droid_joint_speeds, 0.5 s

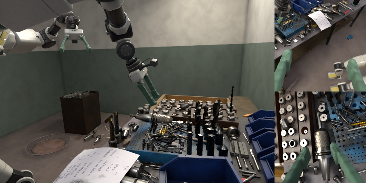R joints 141 32 -124 103 -61 -17 32, 687 -296 946, 47 -13 -87, -73 -62 -30, 47. L joints 118 46 -61 118 -65 33 -101, 457 74 1171, -18 -76 -63, -98 21 3, 124. Torso joints 410. Camera 211 -938 1169, 51 83 -23, 85 -53 -3

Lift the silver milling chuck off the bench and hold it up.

[-0.07, -0.06, 0.01, -0.23, 0.02, 0.19, -0.14, 0.65, 0.00, 0.00, 0.00, 0.00, 0.00, 0.00, 0.00, 0.00, 0.000]
